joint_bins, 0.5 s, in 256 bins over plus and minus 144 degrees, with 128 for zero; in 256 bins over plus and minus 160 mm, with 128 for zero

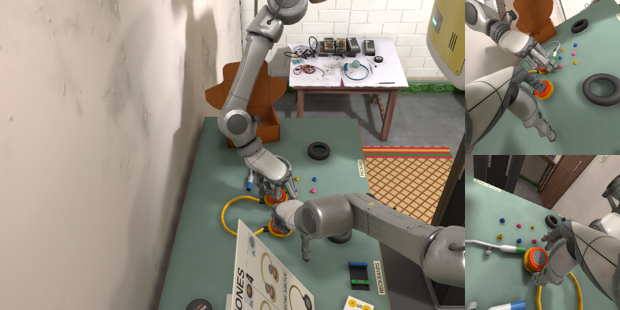R joints 78 8 -125 53 -19 53 56, 495 101 31, 0 0 -100, -82 57 0, 73, tips 12 11 134, 25 109 136, 7 90 135, -11 44 71. L joints 27 69 -74 118 39 -23 11, 456 246 40, 3 -3 -100, -50 86 -4, 104, tips 9 10 133, 26 -112 135, 7 -112 136, -11 -44 71. Torso joints 849. Camera 528 898 887, 7 -74 -67, -100 -3 -6

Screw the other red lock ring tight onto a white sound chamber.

128 128 128 128 128 128 128 169 128 128 128 128 120 128 128 128 128 128 128 128 128 128 128 128 128 128 128 250 128 128 128 128 128 128 128 127 128 128 128 128 128
